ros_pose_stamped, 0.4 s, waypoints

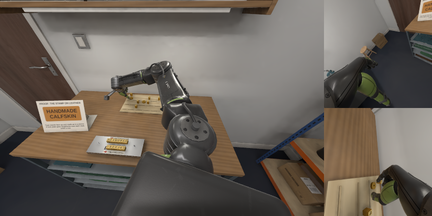R 530 -615 66, -20 -40 -89, 89 -45 0, 19, tips 15 23 124, 15 71 126, 6 43 74, -10 40 66, -21 39 60. L 350 351 344, 0 0 -100, -100 0 0, 96, tips 15 12 123, 21 -106 124, 4 -106 125, -13 -107 122, -28 -104 102. Base. Head -70 42. Camera 50 -79 555, 25 -69 -67, -94 -34 0
right_pose: {position: {x: 0.5299, y: -0.6155, z: 0.0655}, orientation: {x: 0.829, y: 0.509, z: -0.196, w: 0.122}}
right_gripper: {position: 0.0194}
right_thumb: {thumb_x: 0.0146, thumb_y: 0.0227, thumb_z: 0.1244}
right_index: {index_x: 0.0149, index_y: 0.0709, index_z: 0.1257}
right_middle: {middle_x: 0.0061, middle_y: 0.0432, middle_z: 0.0743}
right_ring: {ring_x: -0.0098, ring_y: 0.0403, ring_z: 0.0660}
right_little: {little_x: -0.0211, little_y: 0.0389, little_z: 0.0596}
left_pose: {position: {x: 0.3501, y: 0.3510, z: 0.3442}, orientation: {x: 0.707, y: -0.707, z: 0.000, w: 0.001}}
left_gripper: {position: 0.0960}
left_thumb: {thumb_x: 0.0151, thumb_y: 0.0120, thumb_z: 0.1231}
left_index: {index_x: 0.0211, index_y: -0.1057, index_z: 0.1242}
left_middle: {middle_x: 0.0040, middle_y: -0.1062, middle_z: 0.1253}
left_ring: {ring_x: -0.0125, ring_y: -0.1069, ring_z: 0.1215}
left_little: {little_x: -0.0281, little_y: -0.1044, little_z: 0.1022}
base: {forward: 0.0000, left: 0.0000, turn_left: 0.000}
head: {pan: -1.222, tilt: 0.738}

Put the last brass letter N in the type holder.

right_pose: {position: {x: 0.5509, y: -0.7113, z: 0.0632}, orientation: {x: 0.790, y: 0.556, z: -0.207, w: 0.151}}
right_thumb: {thumb_x: 0.0147, thumb_y: 0.0227, thumb_z: 0.1244}
right_index: {index_x: 0.0147, index_y: 0.0710, index_z: 0.1257}
right_middle: {middle_x: 0.0059, middle_y: 0.0435, middle_z: 0.0738}
right_ring: {ring_x: -0.0099, ring_y: 0.0402, ring_z: 0.0656}
right_little: {little_x: -0.0208, little_y: 0.0389, little_z: 0.0596}
left_pose: {position: {x: 0.3506, y: 0.3506, z: 0.3441}, orientation: {x: 0.707, y: -0.707, z: 0.000, w: 0.002}}
base: {forward: -0.0002, left: -0.0001, turn_left: 0.000}
